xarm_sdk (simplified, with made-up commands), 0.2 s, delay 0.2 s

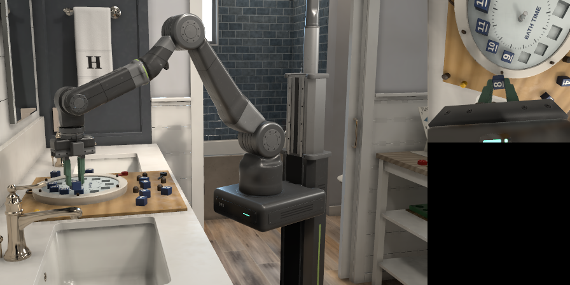R 642 -136 989, 0 0 -100, -100 2 0, 25. Base. Camera 1070 1091 1315, -59 -79 -17, -80 60 0
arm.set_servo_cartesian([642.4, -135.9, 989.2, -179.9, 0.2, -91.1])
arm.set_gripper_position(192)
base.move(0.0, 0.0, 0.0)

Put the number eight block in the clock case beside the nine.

arm.set_servo_cartesian([575.7, -176.2, 981.5, -180.1, -0.3, -112.5])
arm.set_gripper_position(6)
base.move(-0.1, 0.0, 0.0)
